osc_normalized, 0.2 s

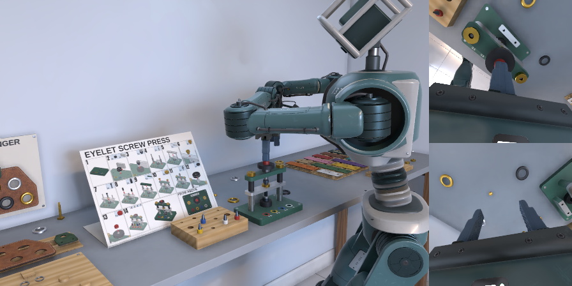R 350 -340 195, -1 -1 -100, -39 92 0, 67. L 342 -86 194, 1 0 -100, -8 -100 0, 0. Base. Camera 134 1192 540, 28 -93 -22, -96 -29 -3

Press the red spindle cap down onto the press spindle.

[0.000, 0.000, 0.000, 0.000, 0.000, 0.000, -0.22, 0.001, 0.001, -0.019, 0.000, 0.000, 0.000, 1.00, 0.000, 0.000, 0.000]
